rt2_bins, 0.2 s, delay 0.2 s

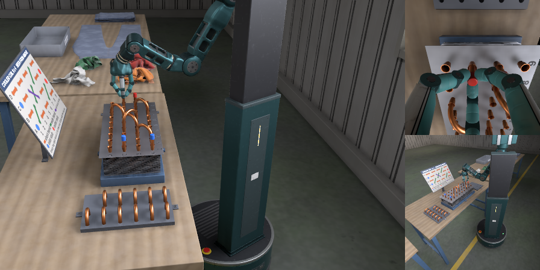R 242 435 181, -1 -1 -100, -86 -51 1, 10, tips 0 -13 151, 11 6 152, -13 7 152. Base. Camera -1284 1243 869, 68 -57 -46, -62 -78 3

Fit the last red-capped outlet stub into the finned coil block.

0 128 128 127 128 128 128 236 128 123 130 136 132 132 120 132 132 128 128 128
